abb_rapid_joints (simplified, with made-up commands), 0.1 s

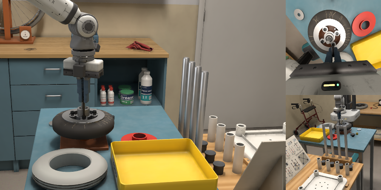R joints -22 25 100 0 55 135, 547 201 161, 0 0 -100, 92 -38 0, 5. Torso joints 489. Base. Camera 511 -932 534, 18 94 -30, 98 -18 4
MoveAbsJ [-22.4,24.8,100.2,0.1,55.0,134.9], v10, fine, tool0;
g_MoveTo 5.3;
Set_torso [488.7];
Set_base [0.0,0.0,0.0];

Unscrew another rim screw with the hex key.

MoveAbsJ [-22.4,24.8,100.1,0.1,55.1,128.9], v10, fine, tool0;
g_MoveTo 0.2;
